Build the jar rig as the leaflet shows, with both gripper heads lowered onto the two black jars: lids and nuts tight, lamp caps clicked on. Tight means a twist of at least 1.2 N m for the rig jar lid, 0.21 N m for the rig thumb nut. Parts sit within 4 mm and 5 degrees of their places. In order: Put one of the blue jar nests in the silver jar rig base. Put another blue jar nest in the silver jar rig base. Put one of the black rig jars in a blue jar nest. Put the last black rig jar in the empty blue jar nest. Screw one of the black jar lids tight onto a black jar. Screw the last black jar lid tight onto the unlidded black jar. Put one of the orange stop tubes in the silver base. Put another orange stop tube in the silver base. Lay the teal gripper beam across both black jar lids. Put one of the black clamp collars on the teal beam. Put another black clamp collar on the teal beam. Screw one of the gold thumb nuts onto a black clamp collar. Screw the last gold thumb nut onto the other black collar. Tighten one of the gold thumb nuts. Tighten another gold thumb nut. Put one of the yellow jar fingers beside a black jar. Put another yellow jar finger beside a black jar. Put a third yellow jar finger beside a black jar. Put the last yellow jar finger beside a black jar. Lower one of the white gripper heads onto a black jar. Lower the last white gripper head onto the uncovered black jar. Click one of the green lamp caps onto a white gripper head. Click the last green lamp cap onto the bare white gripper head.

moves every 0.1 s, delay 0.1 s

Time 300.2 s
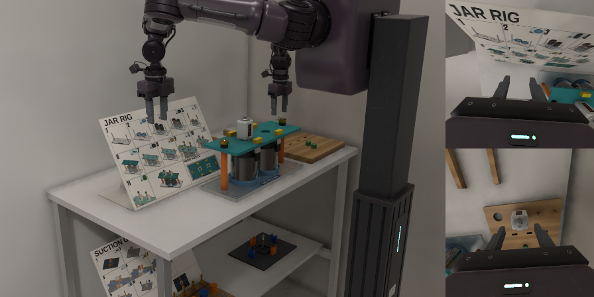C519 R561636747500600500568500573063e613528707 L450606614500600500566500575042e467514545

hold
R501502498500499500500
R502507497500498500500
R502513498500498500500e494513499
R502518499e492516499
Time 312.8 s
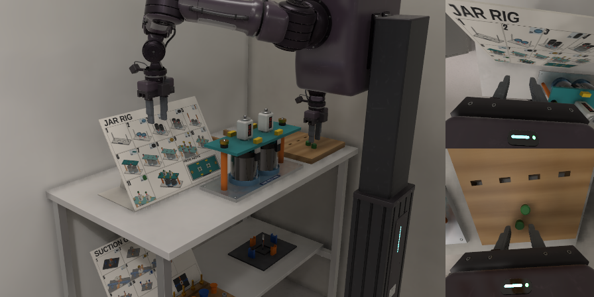C519 R594658715500600500566500575038e645535700 L450606614500600500566500575042e467514545

R500512499
R501505499
hold
hold
hold
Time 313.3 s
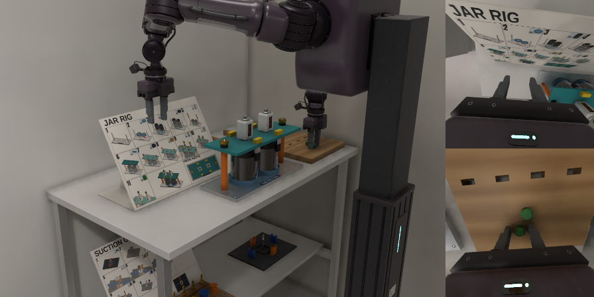C519 R594663715501600500566499575038e642538701 L450606614500600500566500575042e467515545

R500499499500500500470
hold
hold
hold
hold
hold
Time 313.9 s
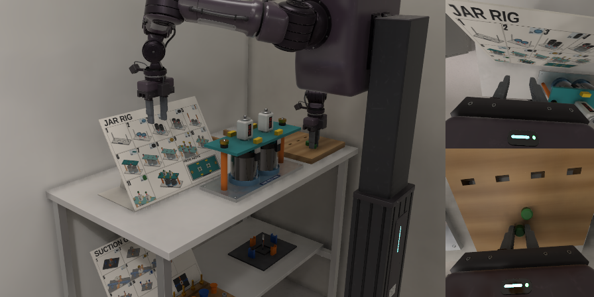C519 R594663715501600500566500575021e642538701 L450606614500600500566500575042e467515545

R500498499
R500492498
R498484496
R490474488
R482467479
R476463475
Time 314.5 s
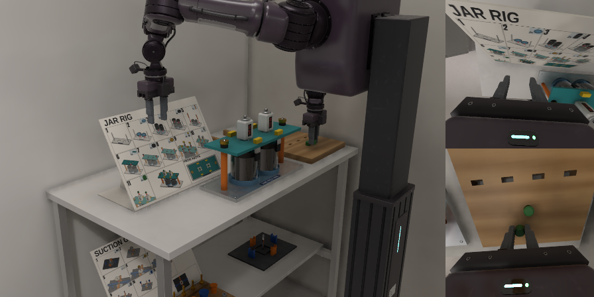C519 R592657713500600500566500575021e645536700 L450606614500600500566500575042e467515545

R475463473
R475463472
R475463472
R475463473
R475463473e478489509
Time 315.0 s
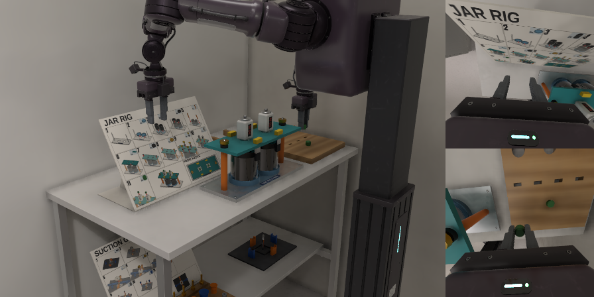C519 R579638700500600501566499575021e643532701 L450606614500600500566500575042e467515545

R475464472
R474464472
R473466471e465484507
R472469469e459472506
R471472467e453466502
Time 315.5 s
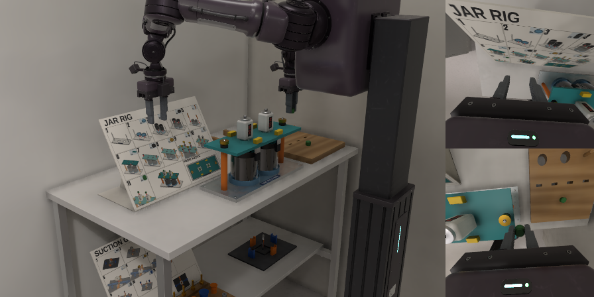C519 R563617684500600500566500575021e629526705 L450606614500600500566500575042e467515545

R470475466e451464497
R468479465e450466492
R467483464e449472487
R466487464e451482485
R466489463e452491483
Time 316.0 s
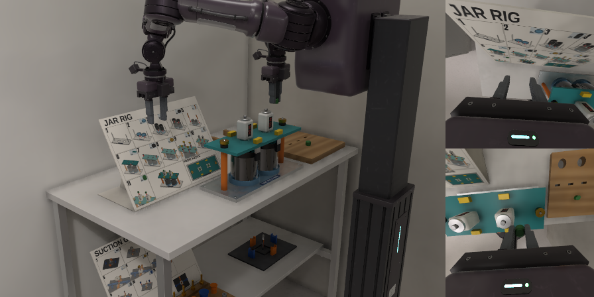C519 R545604666501600501566499575021e602507703 L450606613500600500566500575042e467514545

R466490463e454495481
R466491463e456497478
R467492464e460496476
R470493467e465488472
R480500477e476491478
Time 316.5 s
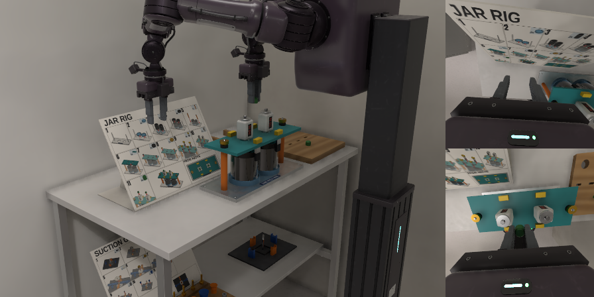C519 R525599646501600500566499575021e577503691 L449606613500600500566500575042e467515544

R492507489e487501490
R499506498
R501502501
hold
hold
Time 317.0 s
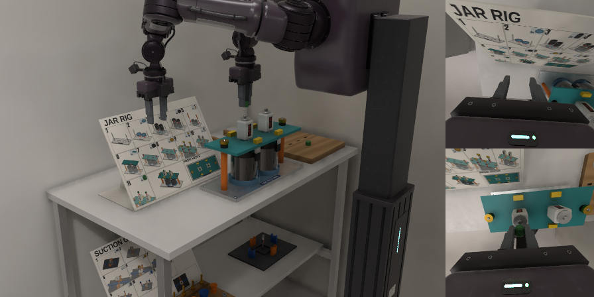C519 R519600639501600500566499575021e569502685 L449606613500600500566500575042e467514545

hold
hold
R503499500
R504500501
hold
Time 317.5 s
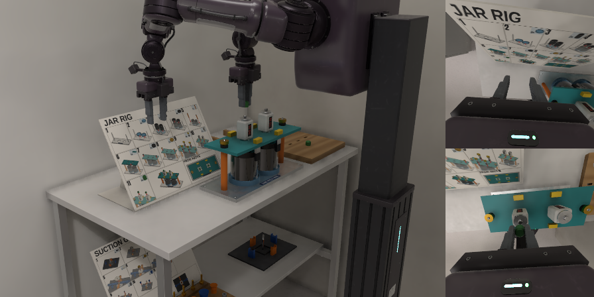C519 R519600639501600500566499575021e569502685 L449606613500600500566500575042e467514544

hold
hold
hold
hold
hold
hold
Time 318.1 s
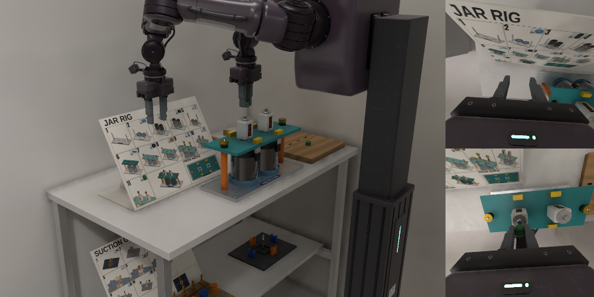C519 R519601639501600500566499575021e569502685 L449606613500600500566500575042e467514544

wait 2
R501506501
R501513501
R501515501
R500514501500500501500
R501511500
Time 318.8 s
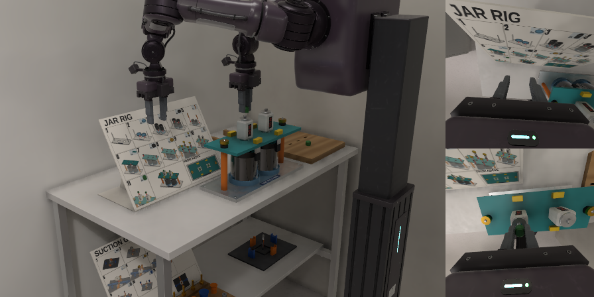C519 R519606640501600500566499575021e568505685 L449606613500600500566500575042e467514545

R502507500
R502504500
hold
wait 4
R502499501
hold
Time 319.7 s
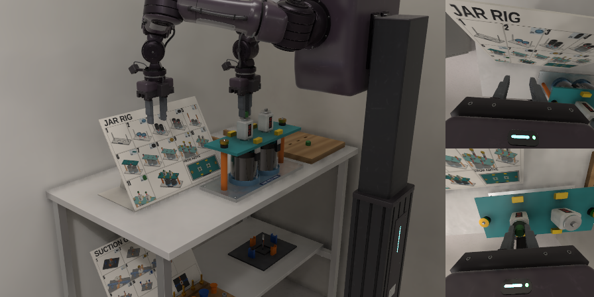C519 R519609640500600500566500575021e567507685 L449606613500600500566500575042e467514544

hold
hold
R501501500
R501503500
R502504500
R502504500
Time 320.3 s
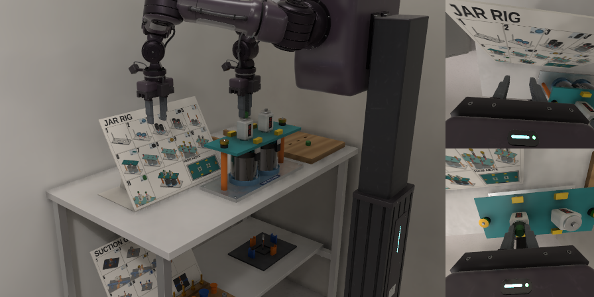C519 R519610640500600500566500575021e567507685 L449606613500600500566500575042e467514545

hold
hold
hold
R502501501
R502499501
R502498501
